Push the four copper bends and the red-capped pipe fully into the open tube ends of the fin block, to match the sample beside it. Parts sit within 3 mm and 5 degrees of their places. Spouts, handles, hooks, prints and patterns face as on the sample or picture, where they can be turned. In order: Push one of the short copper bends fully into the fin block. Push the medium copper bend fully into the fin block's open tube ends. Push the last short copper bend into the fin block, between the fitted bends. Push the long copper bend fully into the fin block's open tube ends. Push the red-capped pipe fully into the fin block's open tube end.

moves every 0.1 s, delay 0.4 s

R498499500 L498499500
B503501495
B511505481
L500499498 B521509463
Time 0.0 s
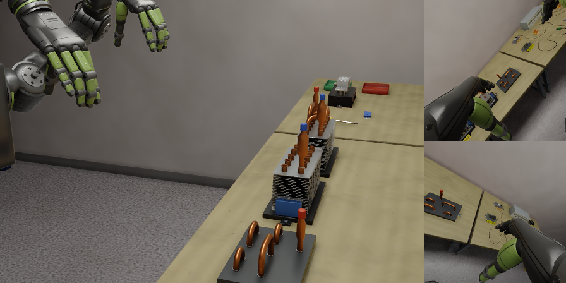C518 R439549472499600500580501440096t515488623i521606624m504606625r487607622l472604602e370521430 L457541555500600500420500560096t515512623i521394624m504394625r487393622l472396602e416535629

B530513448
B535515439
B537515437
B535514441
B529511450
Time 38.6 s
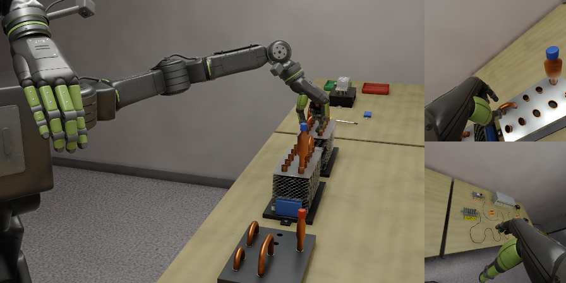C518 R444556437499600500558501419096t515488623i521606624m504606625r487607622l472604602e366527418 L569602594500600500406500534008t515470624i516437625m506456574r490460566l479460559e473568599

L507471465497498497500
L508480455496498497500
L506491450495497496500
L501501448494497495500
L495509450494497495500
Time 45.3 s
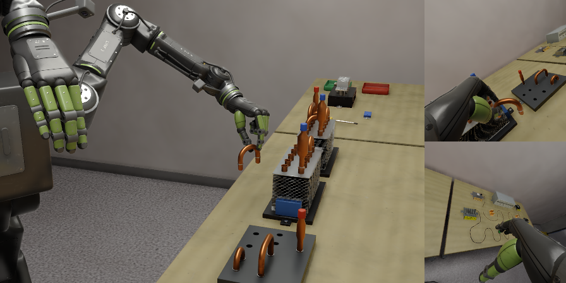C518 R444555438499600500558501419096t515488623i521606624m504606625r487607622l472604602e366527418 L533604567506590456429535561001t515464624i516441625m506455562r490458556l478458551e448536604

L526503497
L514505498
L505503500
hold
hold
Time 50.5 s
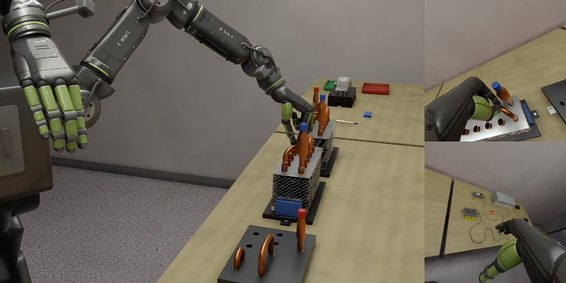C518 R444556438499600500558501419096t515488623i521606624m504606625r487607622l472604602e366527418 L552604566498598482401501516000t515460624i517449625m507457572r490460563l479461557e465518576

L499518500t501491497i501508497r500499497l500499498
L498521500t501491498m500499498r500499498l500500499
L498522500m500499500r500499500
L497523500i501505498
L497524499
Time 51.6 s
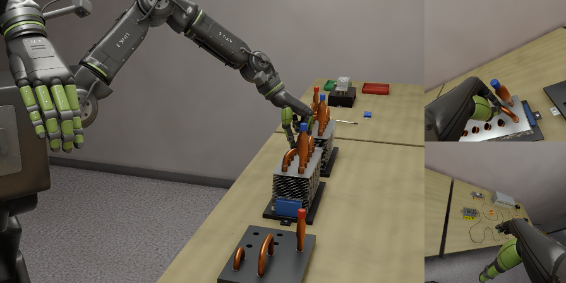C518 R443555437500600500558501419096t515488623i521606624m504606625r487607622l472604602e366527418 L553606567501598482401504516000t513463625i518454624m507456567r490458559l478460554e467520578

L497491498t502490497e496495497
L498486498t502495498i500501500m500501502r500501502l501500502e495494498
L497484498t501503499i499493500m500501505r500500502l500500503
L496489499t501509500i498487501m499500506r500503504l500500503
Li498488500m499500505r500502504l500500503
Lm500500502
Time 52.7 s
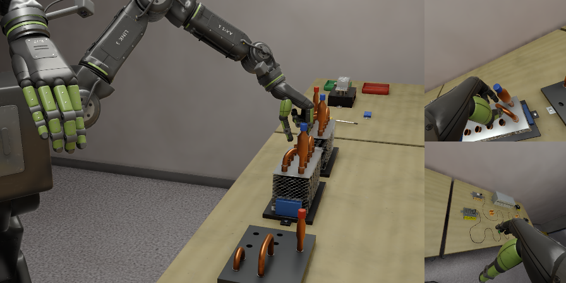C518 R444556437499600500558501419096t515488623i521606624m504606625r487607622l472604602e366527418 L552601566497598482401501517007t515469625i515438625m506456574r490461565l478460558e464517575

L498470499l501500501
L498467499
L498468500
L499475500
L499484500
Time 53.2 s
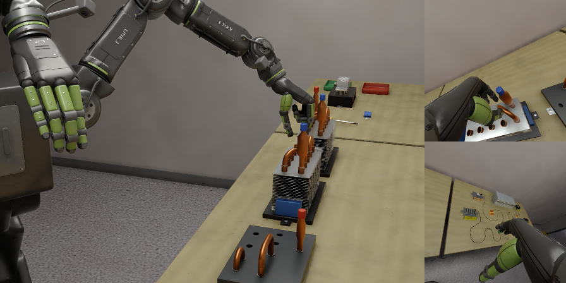C518 R444556437499600500558501419096t515488623i521606624m504606625r487607622l472604602e366527418 L552593566498598482401501517008t515469625i515437625m506456574r490460566l479461559e462513573

L499492500
hold
L498499500
hold
hold
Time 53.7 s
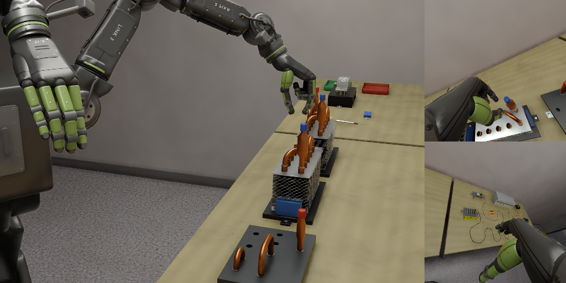C518 R444556437499600500558501419096t515488623i521606624m504606625r487607622l472604602e366527418 L552583566498598482401501517008t515469625i515437625m506456574r490460566l479461560e460510569

hold
L498495500
L499492500
L499490500
L498491500
L498494500
L498497500
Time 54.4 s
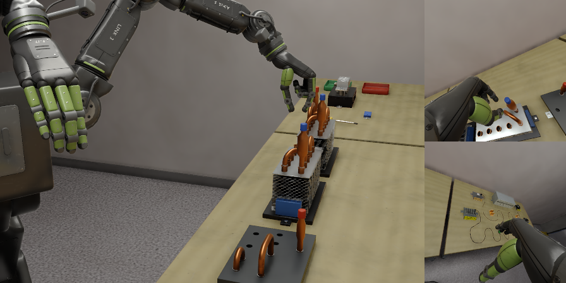C518 R444556437499600500558501419096t515488623i521606624m504606625r487607622l472604602e366527418 L552581566497598482401500516008t515469625i515437625m506456574r490460566l479461560e459509569

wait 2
L499498499
L502498495499502498500
L507497487498504494500
L512497479496505490500e503505506
L516495472495505487500e504506505
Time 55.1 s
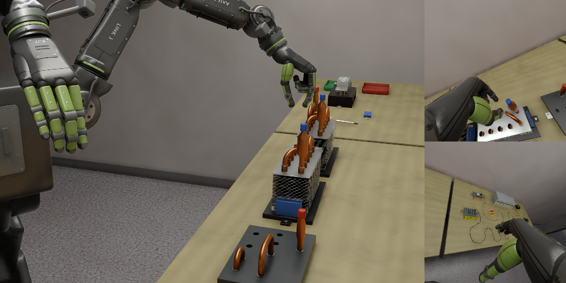C518 R444556437499600500558501419096t515488623i521606624m504606625r487607622l472604602e366527418 L552579566497598482401500516008t515469625i515437625m506456574r490460566l479461560e459509568

L519493466495505484500e505507508
L521489462495505482500e505508510
L520487460495503482500e506510511
L517487460495500483500e506512513
L513488462496497485500e506513514
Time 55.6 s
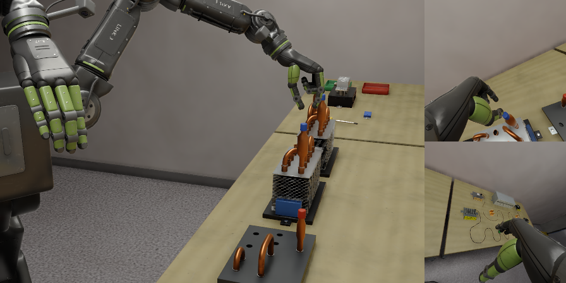C518 R444556437499600500558501419096t515488623i521606624m504606625r487607622l472604602e366527418 L561577553514596475405521524008t515469625i515437625m506456574r490460566l479461560e460511571

L507490464498495488500e506513514
L498495466501495494500
L489500468504495500500e507514513
L481504468506497504500e507515514
L471509469508501509500e507515512
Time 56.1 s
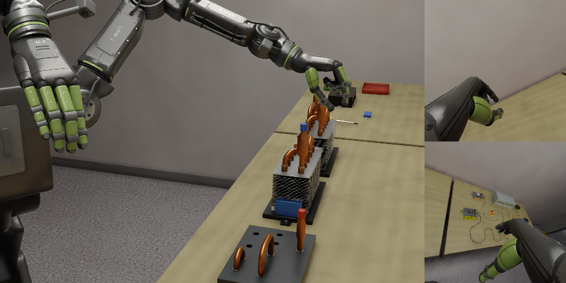C518 R444556437499600500558501419096t515488623i521606624m504606625r487607622l472604602e366527418 L570571534539586468415547522008t515469625i515437625m506456574r490460566l479461560e463516576

L462512470510505513500e506514509
L455512471511509515500e505512508
L450511474512513515500e505512507
L449508477511516514500e505511507
L451505482510517513500e505511506
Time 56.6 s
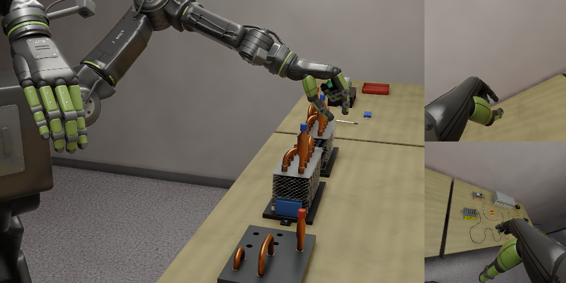C518 R444556437499600500558501419096t515488623i521606624m504606625r487607622l472604602e366527418 L561574516535591479411540524008t515469625i515437625m506456574r490460566l479461560e466523582

L456502487509516511500e504509505
L463501491507514509500e504508504
L472500494505511506500e503506503
L483499497503506503500
L492499499501503502500
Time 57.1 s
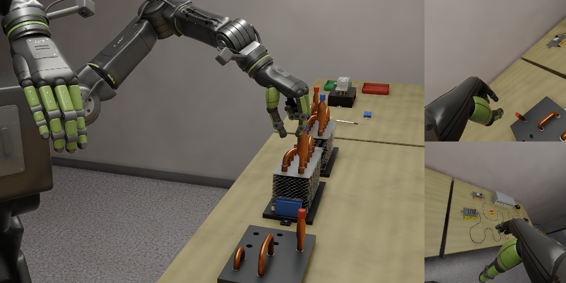C518 R444556437499600500558501419096t515488623i521606624m504606625r487607622l472604602e366527418 L534579505508599494415510552008t515469625i515437625m506456574r490460566l479461560e468528585

hold
hold
L497504498
L493510494500499499500
L487519488500496498500
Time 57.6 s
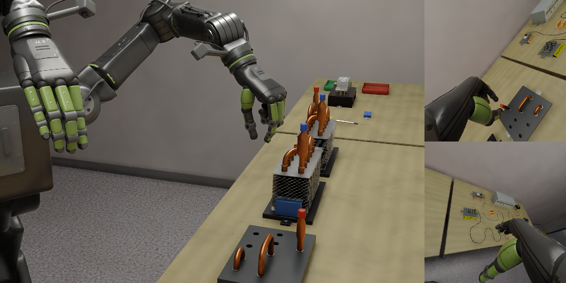C518 R444556437499600500558501419096t515488623i521606624m504606625r487607622l472604602e366527418 L524579503500600500423500564008t515469625i515437625m506456574r490460566l479461560e469530586

L483526483499493497500
L479533481498492496500
L478538481498490496500
L479542483497489496500e518499476
L483544486497489496500e528513478
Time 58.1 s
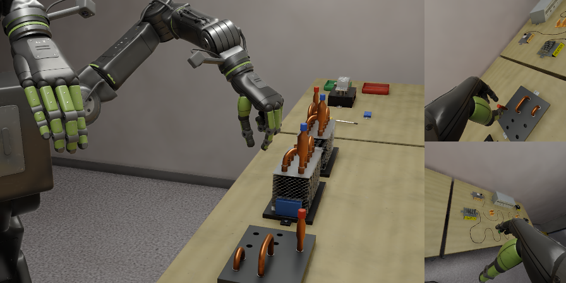C518 R444556437499600500558501419096t515488623i521606624m504606625r487607622l472604602e366527418 L520585499501600500421501561008t515469625i515437625m506456574r490460566l479461560e469527583

L490545493497489495500
L497546499497489495500
L501544501497491496500
L503539502498493497500
L502528501
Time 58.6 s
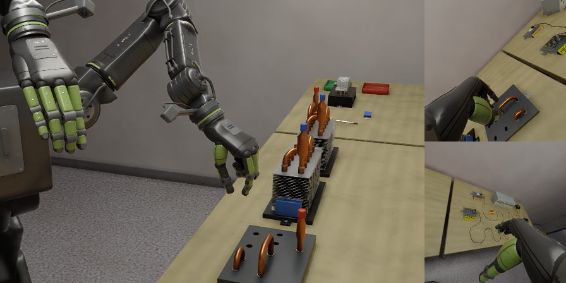C518 R444556437499600500558501419096t515488623i521606624m504606625r487607622l472604602e366527418 L510608491509600497411509545008t515469625i515437625m506456574r490460566l479461560e480528571

L501517500
L500507500
hold
hold
L500510502
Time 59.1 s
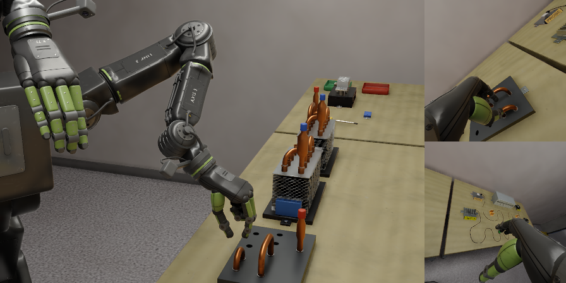C518 R445556437499600500558501419096t515488623i521606624m504606625r487607622l472604602e366527418 L512628491514599495407515533008t515469625i515437625m506456574r490460566l479461560e491543566

L501519504e505512498
L501518504e505511497
L500512501
L499506500
L499503500
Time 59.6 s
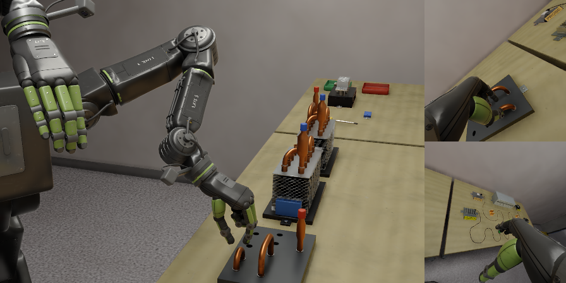C518 R444556437499600500558501419096t515488623i521606624m504606625r487607622l472604602e366527418 L512632491514599495407515533008t515469625i515437625m506456574r490460566l479461560e492547565

hold
hold
L498499500t500494500i501505500
hold
Li500505500
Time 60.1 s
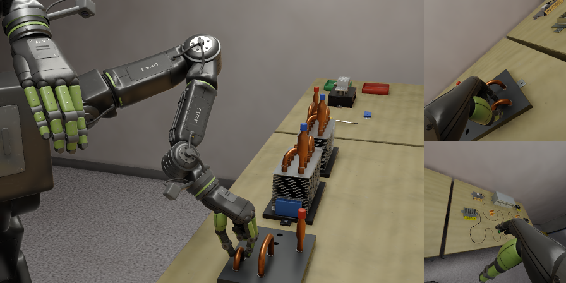C518 R444556437499600500558501419096t515488623i521606624m504606625r487607622l472604602e366527418 L513638492514599495407515533008t515469625i515437625m506456574r490460566l479461560e493549564

Lt500495500i500505500
Lt499495500i500505500
Lt500498499i500502499
Lt500494497i501506497m500500499r500500499l500500499
Lt502490496i502510496m500500497r500500497l500500497
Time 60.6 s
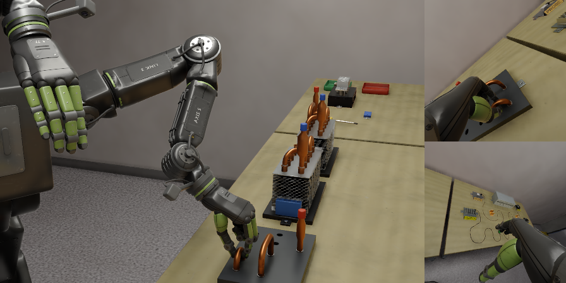C518 R444556437499600500558501419096t515488623i521606624m504606625r487607622l472604602e366527418 L513638492514599495407515533000t515464625i516442626m506456574r490460566l479461560e494549564

Lt502489496i502510496
Lt501492497m500500497r500500497
Lm500500497r500500497l501500498
Lt499504501i499496501m500500503r500500503l500500503
Lt499500500i499500500m500501503l500500502
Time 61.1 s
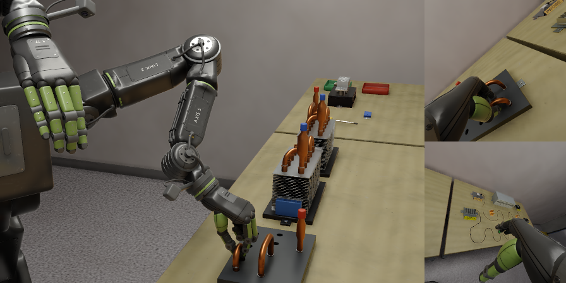C518 R444556437499600500558501419096t515488623i521606624m504606625r487607622l472604602e366527418 L513638492514599495407515533000t516459623i517448624m506456571r490460563l479461557e494549564

Lt500499500m500500502r500500502
Lt500501500i500499500
Lt500508501i499492501
Lt500509501m500500501r500500501
Ll500500501
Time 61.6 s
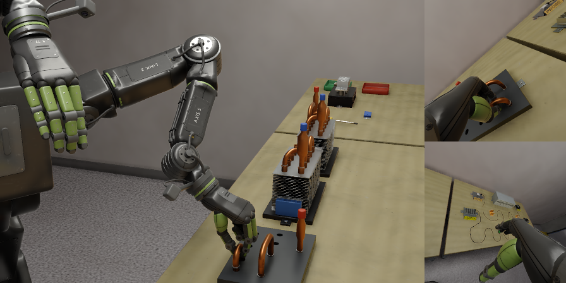C518 R444556437499600500558501419096t515488623i521606624m504606625r487607622l472604602e366527418 L513638492514599495407515533000t515460623i516446624m506456572r491460564l479461559e494549564

hold
Li500498500m500500501
Lt500501500
hold
hold
hold
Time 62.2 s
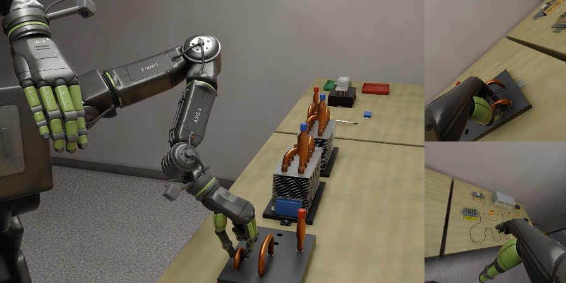C518 R444556437499600500558501419096t515488623i521606624m504606625r487607622l472604602e366527418 L513638492514599495407515533007t515469624i516438625m506456574r491460565l479461559e494549564

L499496500500500501500
L498493500500499501500
L498493500
L498495500500500500500
hold
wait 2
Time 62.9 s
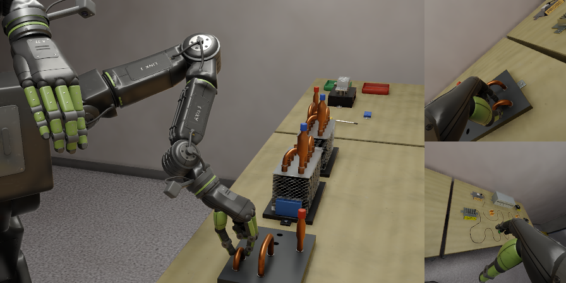C518 R444556437499600500558501419096t515488623i521606624m504606625r487607622l472604602e366527418 L513636492513599495407514533007t515469624i516437625m506456574r491460565l479461559e493548565

Lt500496500i500503500
hold
Lt500496500i500503500
Lt500496500i500504500
Lt500501500i500501500
Lt500496499i500503499
Lt501492497i501507497m500500497r499499498l500500498
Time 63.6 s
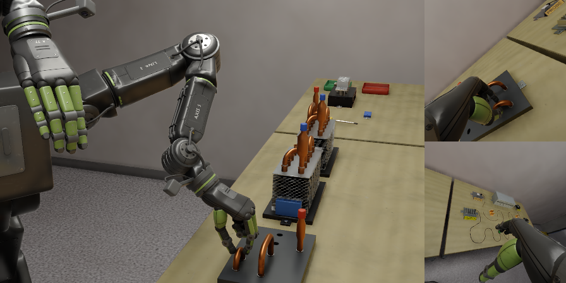C518 R444556437499600500558501419096t515488623i521606624m504606625r487607622l472604602e366527418 L513636492513599495407514533003t515466624i516440625m506456574r491460565l479461559e493548565

Lt501488496i501510496r500500497l501500497
Lm500500497
Lm500500497r500500497l501499497
Li502509497m500500497r500500497
Lm500500497l500500498
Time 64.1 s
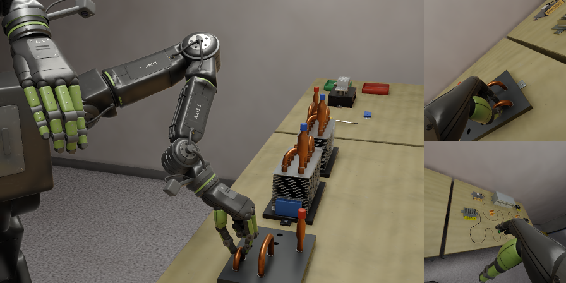C518 R444556437499600500558501419096t515488623i521606624m504606625r487607622l472604602e366527418 L513636492513599495407514533001t515464624i516441625m506456572r490460563l479461557e493548565

Lm500500497r500500497l500500498
L499497500
L499494500t501491497i501509497m500500497r500499497l500499498
L498490500
L498484500m500500497l500499498
L499477501500498500500m500500497r499499499e492484503
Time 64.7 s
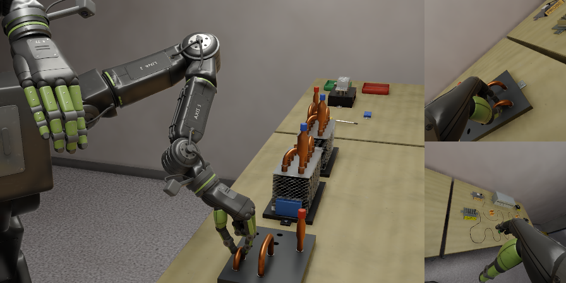C518 R444556437499600500558501419096t515488623i521606624m504606625r487607622l472604602e366527418 L513636492513599495407514533001t515464624i517441625m506456567r491460559l479460554e493548565

L498469503500494500500i501508498m500499498e489478502
L497461507500490500500t501492498r499499499e485474505
L497453513500487500500r500498499e479470509
L498450521500484500500e474470515
L498453529500482500500e471474519
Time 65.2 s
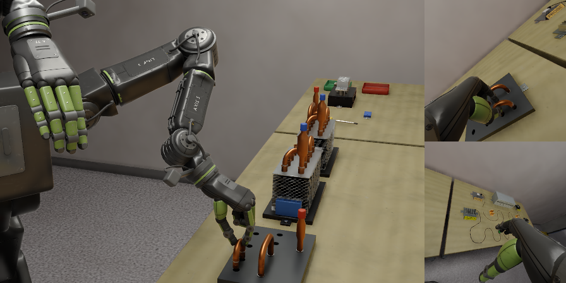C518 R444556437499600500558501419096t515488623i521606624m504606625r487607622l472604602e366527418 L513628492513599495406514531001t515464624i516441625m506455563r490459557l478459551e489541567

L500458536500481500500e469479522
L502464540500481500500e468483522
L505470542500481500500e469487521
L507474544501481500500e471490518
L509479545501481501500e476494517
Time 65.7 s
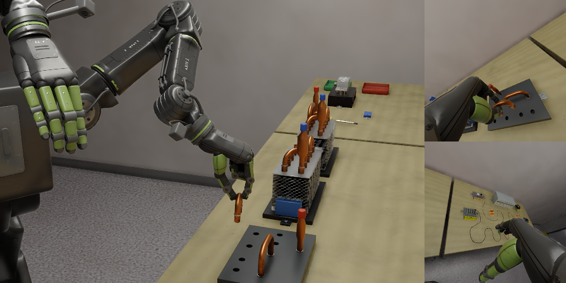C518 R444556437499600501558501419096t515488623i521606624m504606625r487607622l472604602e366527418 L513604503514599498401514504001t515464624i516441625m506455563r490457556l478459551e475527576

L511483545500481500500e484506519
L514487545500481500500e488508517
L516490544501481500500
L518492544501481500500
L520495542501481500500
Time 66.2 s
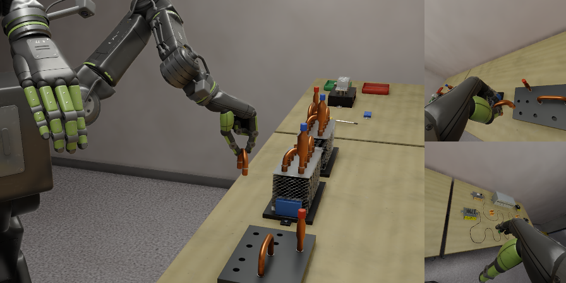C518 R444555437499600500559501419096t515488623i521606624m504606625r487607622l472604602e366527418 L517591526513599503406513469001t515464624i516441625m506455563r490457556l478459551e461524587

L523498542501481500500
L526500542501481499500
L528504541500481499500
L531507540500481500500
L533511539500481500500
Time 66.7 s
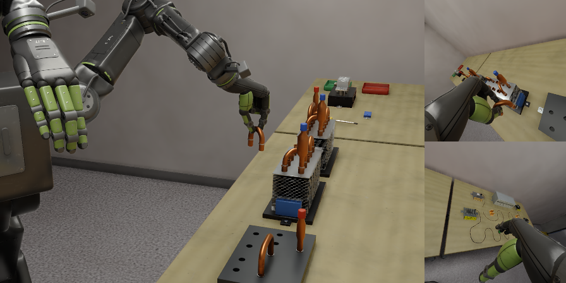C518 R444556437499600500558501419096t515488623i521606624m504606625r487607622l472604602e366527418 L529587552510599508425513436001t515464624i516441625m506455563r490457556l478459551e458525590

L534516536501482499500
L533520531501484499500
L529524524500487499500
L520523515500490499500
L510519507501493499500
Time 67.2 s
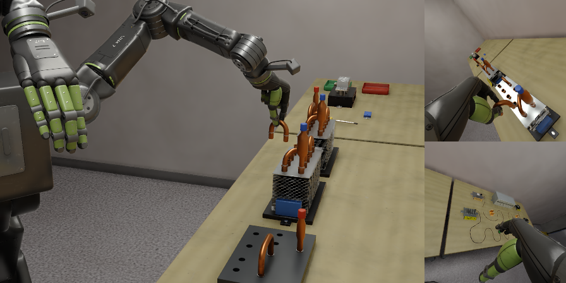C518 R444556437499600500558501419096t515488623i521606624m504606625r487607622l472604602e366527418 L545592572507599510449512415001t515464624i516441625m506455563r490457556l478459551e468530587

L503511502e509507495
L499504500
hold
hold
hold
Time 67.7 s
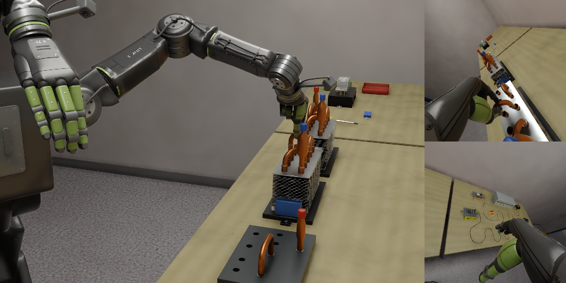C518 R445556437499600500558501419096t515488623i521606624m504606625r487607622l472604602e366527418 L557604581505599512467513407001t515464624i516441625m506455563r490457556l478459551e478539584

L499499500500499500500
L499499499501497499500
L499499499502497499500
L498498500500500500500
L498498500499501500500
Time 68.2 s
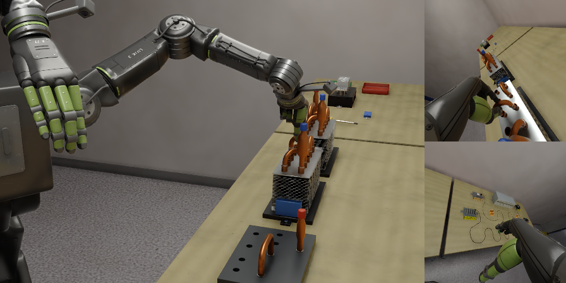C518 R444556437499600500558501419096t515488623i521606624m504606625r487607622l472604602e366527418 L557605581505599512467513407001t515464624i516441625m506455563r490457556l478459551e478539583

hold
hold
hold
hold
L499497500501499499500
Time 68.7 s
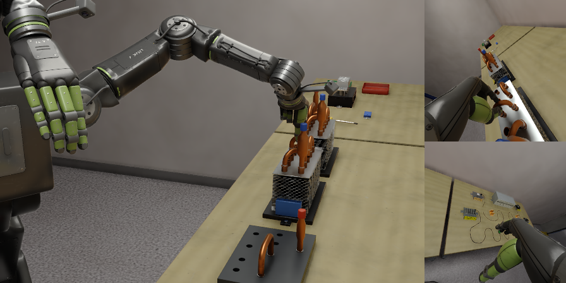C518 R444556437499600500558501419096t515488623i521606624m504606625r487607622l472604602e366527418 L557605581506599513469514406001t515464624i516441625m506455563r490457556l478459551e479540583

L499496500
L499496500500499500500
hold
hold
hold
L498499500502500500500
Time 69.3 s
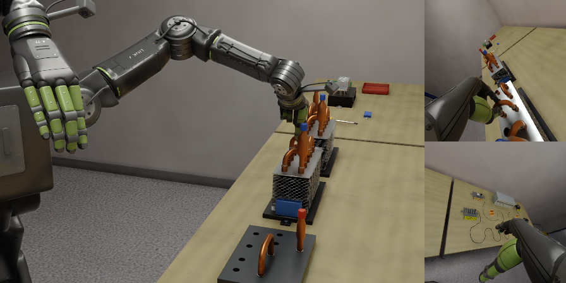C518 R444556437499600500558501419096t515488623i521606624m504606625r487607622l472604602e366527418 L557604581506599514470515406001t515464624i516441625m506455563r490457556l478459551e479540583

L498501500504501500500
L498502500504501500500
L498502500
L498502500
L498502501
L498502501
